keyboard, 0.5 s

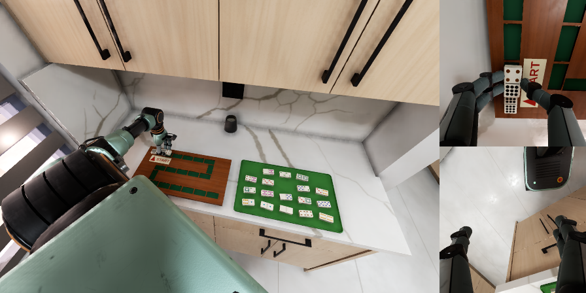R 323 664 -118, 8 99 -6, -73 10 68, 126, tips 0 -75 146, 12 74 147, -12 74 147. L -284 730 588, 0 100 0, -23 0 -97, 23, tips 0 19 146, 12 -20 147, -12 -20 147. Base. Head 40 50. Camera 783, 0 76 65, 100 0 0

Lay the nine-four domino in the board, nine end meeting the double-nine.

L> w1 x15
